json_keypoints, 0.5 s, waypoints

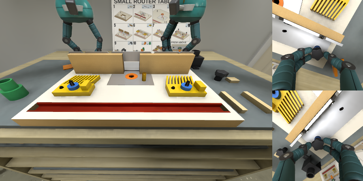R 527 -141 86, 1 0 -100, 69 72 0, 30, tips 0 -24 145, 12 23 147, -12 22 147. L 530 170 86, -1 0 -100, -33 94 0, 30, tips 0 24 146, 12 -22 147, -12 -23 147. Base. Head 0 38. Camera 189 0 179, 79 0 -62, 0 -100 0
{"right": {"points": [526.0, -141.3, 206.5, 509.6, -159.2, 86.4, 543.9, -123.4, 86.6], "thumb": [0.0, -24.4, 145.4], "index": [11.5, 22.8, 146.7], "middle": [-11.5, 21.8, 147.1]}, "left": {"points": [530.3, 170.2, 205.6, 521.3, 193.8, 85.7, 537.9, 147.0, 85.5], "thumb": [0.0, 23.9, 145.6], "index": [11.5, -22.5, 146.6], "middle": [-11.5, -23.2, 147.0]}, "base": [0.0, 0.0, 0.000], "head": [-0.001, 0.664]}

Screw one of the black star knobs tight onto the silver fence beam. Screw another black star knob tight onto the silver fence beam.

{"right": {"points": [526.0, -141.4, 206.0, 515.7, -152.4, 85.9, 537.4, -130.6, 86.0], "thumb": [0.0, 2.0, 133.4], "index": [11.5, 1.6, 138.8], "middle": [-11.5, 0.6, 138.3]}, "left": {"points": [530.4, 170.1, 204.9, 524.8, 185.0, 85.0, 534.5, 155.8, 84.8], "thumb": [0.0, -2.6, 133.8], "index": [11.5, -3.1, 139.2], "middle": [-11.5, -2.8, 139.1]}, "base": [-0.1, 0.0, 0.000]}
